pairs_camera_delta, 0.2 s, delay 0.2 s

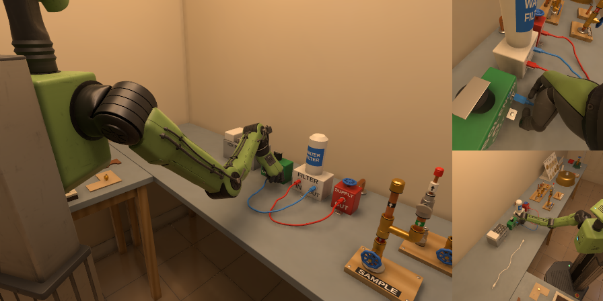R 188 111 1071, 3 62 78, 64 59 -49, 14, tips 17 27 107, 17 67 108, 6 44 71, -10 41 63. Base. Camera 567, 0 -92 -40

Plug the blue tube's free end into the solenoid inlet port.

position x=+0 y=+0 z=-1 grip=+1 thumb thumb_x=+0 thumb_y=-1 thumb_z=+0 index index_x=+0 index_y=+1 index_z=+0 middle middle_x=+0 middle_y=+0 middle_z=+3 ring ring_x=+0 ring_y=+0 ring_z=+3 | base forward=+0 left=+0 turn_left=+0.0
